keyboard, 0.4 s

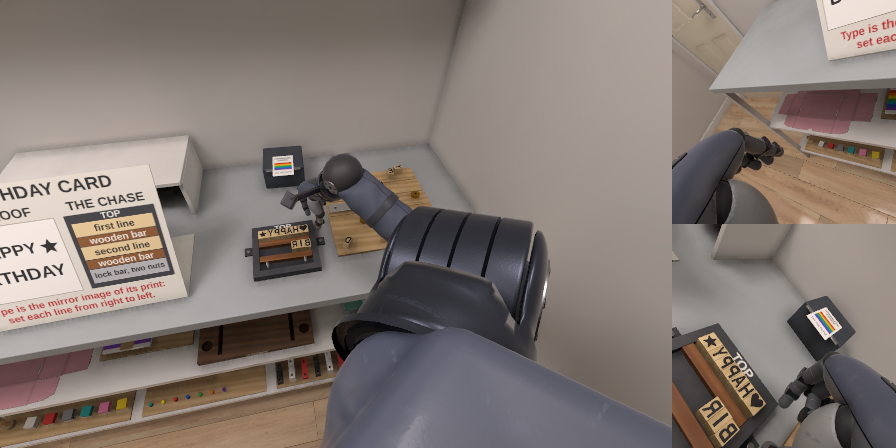R -55 557 518, 1 100 0, -54 1 84, 21, tips 16 22 124, 16 72 125, 6 43 73, -10 40 64, -22 40 57. L -600 554 1, 0 100 0, 87 0 -49, 96, tips 15 12 123, 21 -106 124, 4 -106 125, -13 -107 122, -28 -104 102. Base. Head -60 48. Camera 653, 0 75 67, 100 0 0

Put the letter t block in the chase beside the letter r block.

R> d67 r15 w15 q27 middle 0 0 1 ring 0 0 1 little 1 0 1
